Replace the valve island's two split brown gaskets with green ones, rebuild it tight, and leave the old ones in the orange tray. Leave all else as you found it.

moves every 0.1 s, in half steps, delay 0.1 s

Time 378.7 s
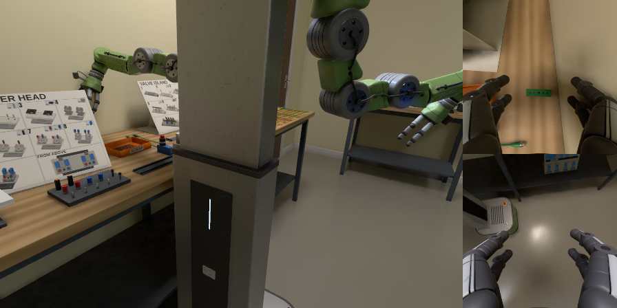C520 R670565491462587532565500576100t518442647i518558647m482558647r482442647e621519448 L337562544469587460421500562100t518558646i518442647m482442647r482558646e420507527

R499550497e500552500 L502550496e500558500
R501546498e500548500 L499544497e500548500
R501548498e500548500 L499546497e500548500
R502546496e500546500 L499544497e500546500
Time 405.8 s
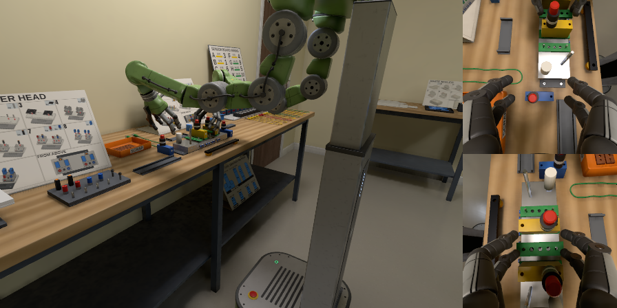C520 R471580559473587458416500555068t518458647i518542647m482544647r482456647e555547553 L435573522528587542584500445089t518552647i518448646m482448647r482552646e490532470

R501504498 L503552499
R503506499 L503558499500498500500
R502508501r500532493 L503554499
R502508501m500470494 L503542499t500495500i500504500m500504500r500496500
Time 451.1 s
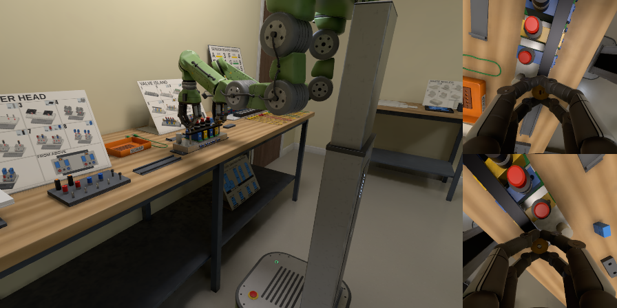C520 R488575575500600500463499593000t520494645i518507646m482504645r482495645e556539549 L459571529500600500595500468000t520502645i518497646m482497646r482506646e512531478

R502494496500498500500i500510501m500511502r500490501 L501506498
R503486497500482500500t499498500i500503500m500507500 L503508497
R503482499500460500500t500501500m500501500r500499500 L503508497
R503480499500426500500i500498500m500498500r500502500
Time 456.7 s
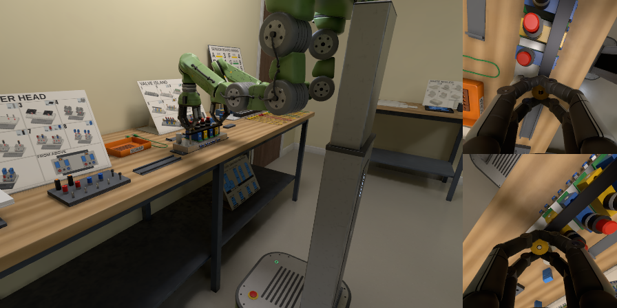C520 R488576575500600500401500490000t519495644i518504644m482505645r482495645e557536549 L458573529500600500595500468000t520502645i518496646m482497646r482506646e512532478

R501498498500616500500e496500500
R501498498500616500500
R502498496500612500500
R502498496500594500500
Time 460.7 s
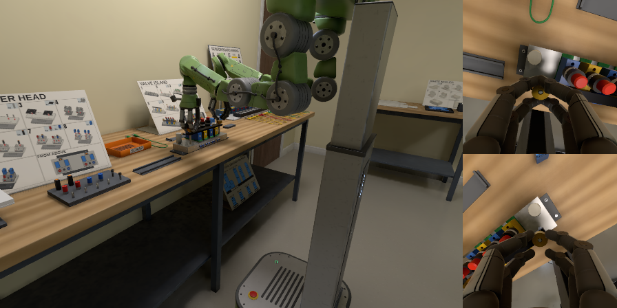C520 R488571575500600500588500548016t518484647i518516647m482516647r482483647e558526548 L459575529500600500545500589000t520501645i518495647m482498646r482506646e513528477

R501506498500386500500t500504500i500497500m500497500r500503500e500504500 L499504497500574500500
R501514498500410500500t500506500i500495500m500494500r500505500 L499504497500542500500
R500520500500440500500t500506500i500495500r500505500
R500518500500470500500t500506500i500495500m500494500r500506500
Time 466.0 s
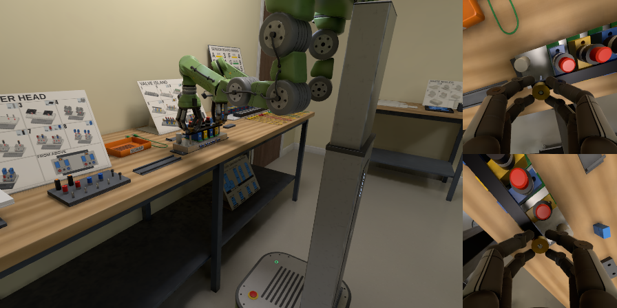C520 R488575575500600500462499592017t518484647i518516647m482516646r482484647e556540549 L458575529500600500579500562017t518517647i518484647m482484647r482516647e513528477

R503480499500426500500 L503478499500426500500
R503482499500398500500 L503480499500396500500
R503486499500386500500 L501488498500384500500
R501494498500384500500 L501496498500382500500
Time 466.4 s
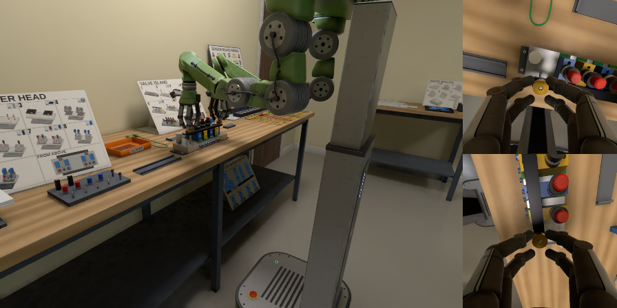C520 R488571575500600500415499553017t518484647i518516647m482516646r482484647e557534549 L458571529500600500527500596017t518517647i518484647m482484647r482516647e513528478

R500498500500382500500e500490500 L503498499500382500500e497508503
R500500500500382500500e497500501 L502498501500382500500e499498502
R503500499500382500500e497504503 L503500499500382500500e499498502
R503498499500382500500e496502500 L501498498500382500500e499500502
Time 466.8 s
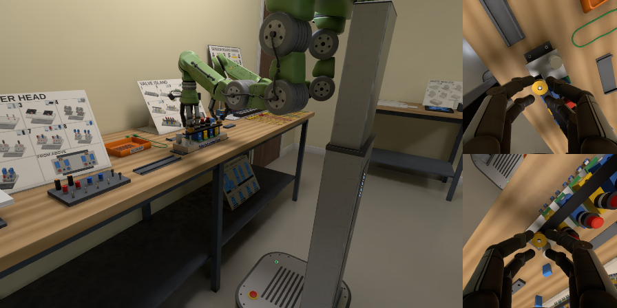C520 R488571575500600500405500469017t518484647i518516647m482516646r482484647e557532549 L458571529500600500443500582017t518517647i518484647m482484647r482516647e512530478

R503496499500382500500e497502503 L501498498500380500500e497498501
R501498498502384501500 L503498499500382500500e497498503
R501498498502382501500e501494498 L503500499500382500500e498500504
R503498499500382500500e498500499 L503498499500382500500e497500503
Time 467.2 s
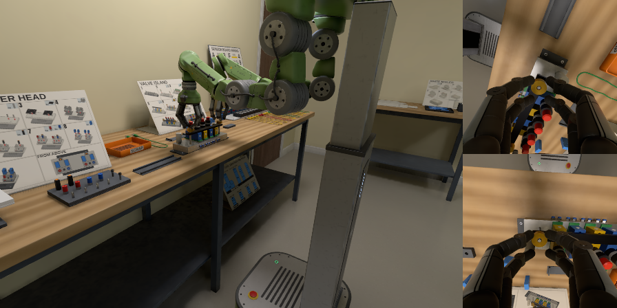C520 R488571575499600500463500407017t518484647i518516647m482516646r482484647e557532549 L458571529500600500400500508017t518517647i518484647m482484647r482516647e512530478

R503500499500384500500e497506503 L503500499500382500500e497500503
R503498499500382500500e497506501 L500498500500380500500e497498503
R503498499502382501500e496504500 L501498498500382500500e497496503
R501498498502382501500 L503498499500382500500
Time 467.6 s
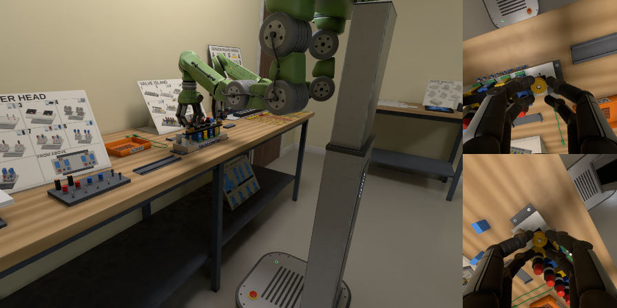C520 R488571575500600500547500412017t518484647i518516647m482516646r482484647e557532549 L458571529500600500430500428017t518517647i518484647m482484647r482516647e512530478

R501498498500382500500e500494500 L503500499500380500500e497502503
R503498499500382500500e497502503 L503498499500380500500e497496501
R503498499500384500500e497506501 L503498499501382498500e497498501
R503500499500384500500e496504500 L503498499500382500500e497500501
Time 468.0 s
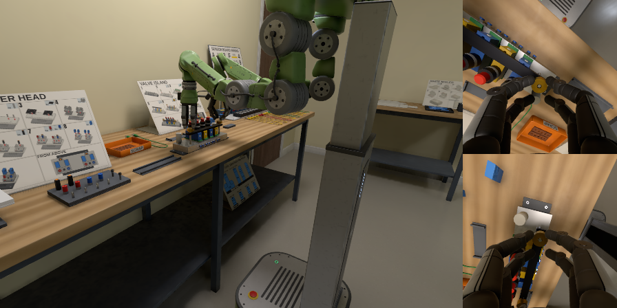C520 R488571575500600500595500470017t518484647i518516647m482516646r482484647e557532549 L458571529500600500501500400017t518517647i518484647m482484647r482516647e512530478

R500502500502382501500 L501498498500382500500e497498501
R503506499502386501500t500503500i500497500m500498500r500503500e503494499 L501498498500382500500e497502501
R503512497500412500500t500505500i500495500m500496500r500505500 L503500499502382501500
R503520499500442500500t500505500i500495500m500496500r500505500 L503506499500386500500t500497500i500503500m500503500r500497500
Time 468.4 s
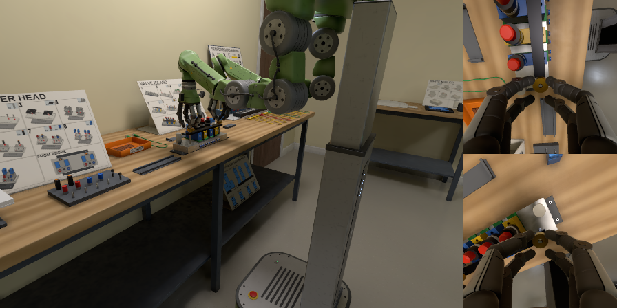C520 R488572575500600500580500560014t518485647i518515647m482516646r482485647e557531549 L458571529500600500584500446017t518517647i518484647m482484647r482516647e512530478

R502518501499470502500t500505500i500495500m500496500r500505500 L503514499500410500500t500495500i500505500m500505500r500495500e497522503
R503514499t500505500i500495500m500496500r500505500 L501520498500440500500t500495500i500505500m500505500r500495500
R503508499t500505500i500500499m500495500r500501500 L503518499500470500500t500495500i500505500m500506500r500494500
R501504498500504500500t500502499i500496498m500497499r500504498 L501512498t500494500i500505500m500506500r500494500
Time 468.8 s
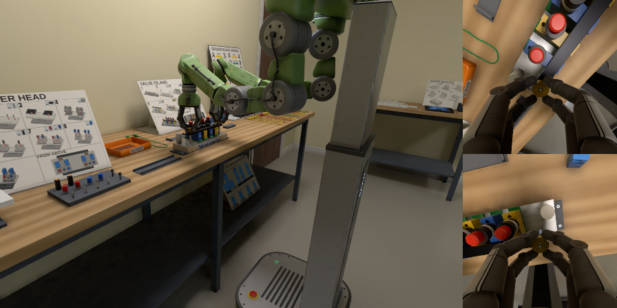C520 R488575575499600500567500574004t518491647i518511647m482511647r482489647e558533548 L458574529501600500600499502008t518512647i518488647m482488647r482512647e511535479

R501502498500526500500t500506497i500489495m500492496r500511495 L501508498t500494500i500505500m500506500r500494500
R503500499500554500500t500510495i500483493m500486493r500516493 L501504498499506502500t500494499i500506499m500505499r500494499
R503500499500584500500t500511494i500483492m500484492r500516492 L501504498499526502500t500495498i500506498m500506498r500494498
R501500498500604500500t499508496i500487494m500487494r500514493 L501502498500554500500t500490496i500512495m500512495r500487494
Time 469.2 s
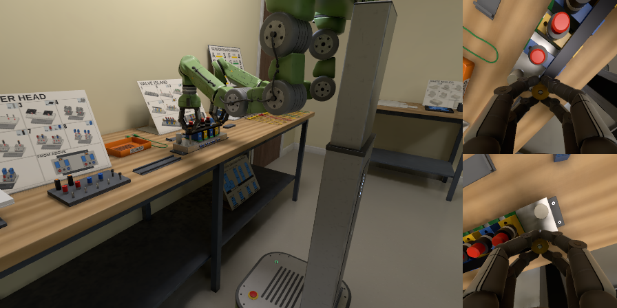C520 R488576575499600500585501553000t519494646i518507645m482509645r482492646e558534549 L459575529500600500600500499000t519508648i518492647m482493647r482508648e512537479

R501498498501614498500t499508496i500487494m500489495r500514494 L499502497500584500500t499487493i500517491m500517491r500481490
R501498498500614500500r500513494 L501502498500606500500i500518491m500517491r500480490
R501498498500614500500 L502500496500614500500t499489495
R501498498500614500500 L502498496500616500500m500514493r500482491e504474495
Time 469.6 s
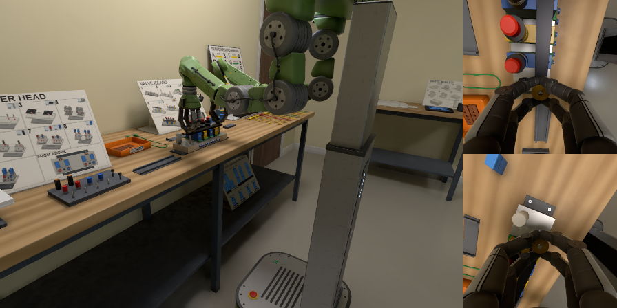C520 R488576575500600500599500483000t519494645i518506645m482507644r482494645e557538549 L459576530500600500585500448000t519504645i518494646m482497645r482506647e512535478

R501498498500614500500 L500498496500616500500
R501498498500614500500 L500498496500616500500
R501498498500614500500 L500498496500616500500
R501498498500614500500 L499498497500616500500e500490500
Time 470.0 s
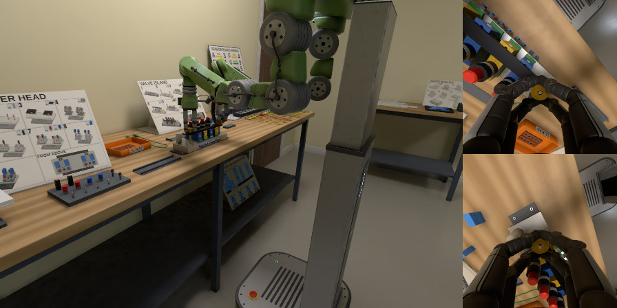C520 R488576575500600500543500410000t519494645i518506645m482507644r482494645e556541549 L459576530500600500505500400000t520502646i518494646m482497645r482505646e513530477

R501498498500614500500 L499498497500616500500
R501498498500616500500 L500498496500616500500e497502501
R501498498499616502500 L500498496502616501500
R501498498499614502500 L500498496502616501500e500502500
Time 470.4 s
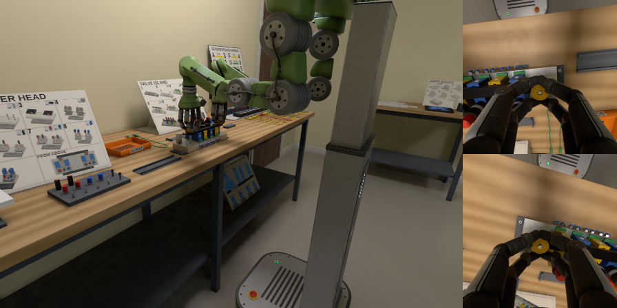C520 R488576575500600501460500408000t519494645i518506645m482507644r482494645e556541549 L459576530501600500427500431000t520502645i518493646m482497645r482505646e513528477

R501498498498614499500 L500498496499618502500e497504501
R501498498498616499500 L499498497499616502500
R501498498500616500500 L497500497500616500500e497498501
R501498498502614501500e497500501 L498498495500616500500e497504501
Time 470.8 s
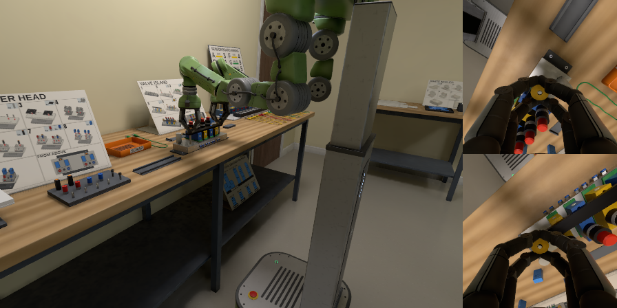C520 R488576575500600500404500470000t519494645i518506645m482507644r482494645e556541549 L459576530501600500401501511000t520502645i518493646m482497645r482505646e513528477

R501498498500614500500 L498498495501616503500e497506501
R501498498500614500500 L497498497501616503500
R501498498500614500500i500486494m500488495r500514494 L497498497500616500500
R501498498500612500500e507476499 L497498497500616500500e495502502
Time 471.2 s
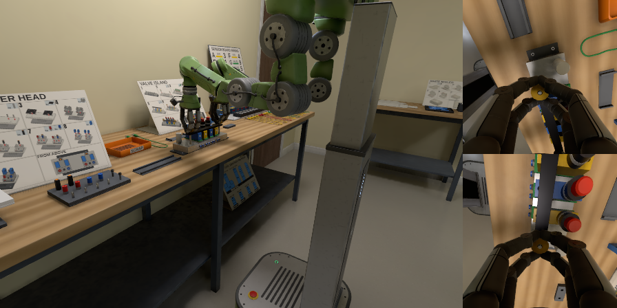C520 R488576575500600500415500552000t519494645i518506645m482507644r482494645e555541549 L459576530500600500444500583000t520502645i518494646m482497645r482505646e514528477

R501498498500594500500t500509496i500486493r500514493e510470498 L497498497502616501500e497514503
R501500498502570501500 L497498497502616501500
R501500498502538501500i500486493 L497498497501616503500e497500501
R501498498500514500500t499508497i500488495m500490496r500512495 L497498497499612502500
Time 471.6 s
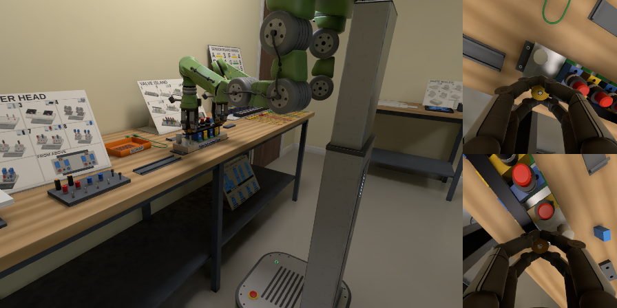C520 R488576575500600500461500592000t519494645i518506645m482507645r482494646e557538549 L459576529501600500526500597000t520502645i518494646m482498645r482506646e513528477

Rt499506498i500490496m500492497r500509496 L498498499500594500500e497498503
Rt499507497i500489495m500491496r500510495 L498498499500572500500
Rr500511495e497498501 L499498497502540501500e497506501
Ri500489495r500510495 L498498499500514500500
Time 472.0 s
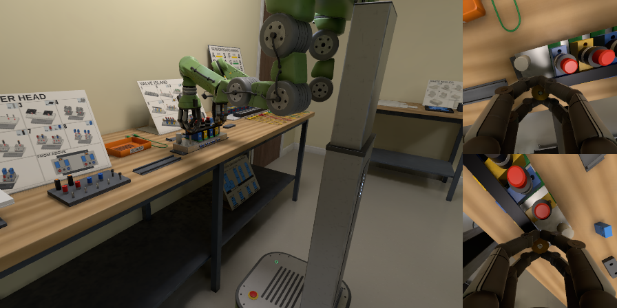C520 R488576575500600500463500593000t519494646i518506646m482507645r482494646e556539549 L459576529500600500578500563000t520502645i518494646m482498645r482506647e513528477

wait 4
R499500497
hold
Rr500511495
Rt499508496i500487494m500489495r500513494
Rt499510495i500485493m500487494r500514493
Rr500515493
Lt499494496i500514493m500511494r500484492
Rm500487494 Lt499502499i500505497m500501498r500494496
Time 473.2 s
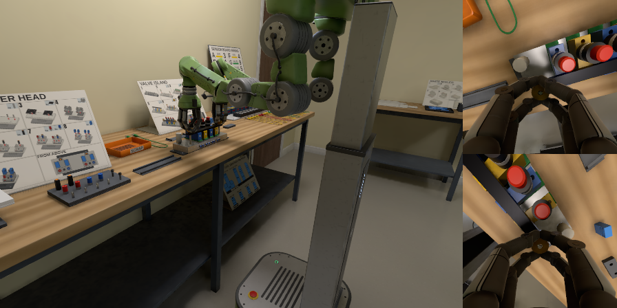C520 R488576575500600500463500593000t519495646i518506646m482507645r482494646e556538549 L459576529500600500579500561000t520502645i518494646m482498645r482506647e513528477

Lt499511501i500494500m500490501r500506499
Lt499513502i500490501m500487502r500509500
Lt498512502i500489501m500486502r500510501
Li500492501m500489501r500508501
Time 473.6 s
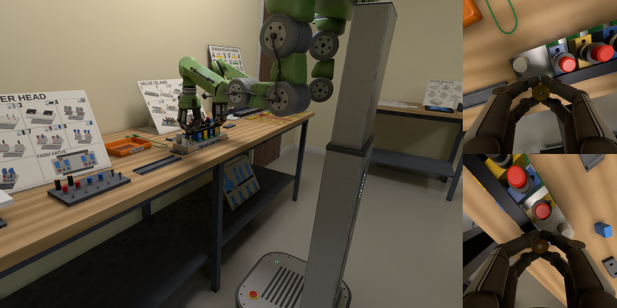C520 R488576575500600500463500593000t519495646i518506646m482507645r482494646e556538549 L459576529500600500579500561006t520512646i518490646m482491646r482511646e513528477

Lt499501500i500497500m500496500r500504500
Lm500501500r500500499
Li500501500m500502500r500498500
hold
L501496498
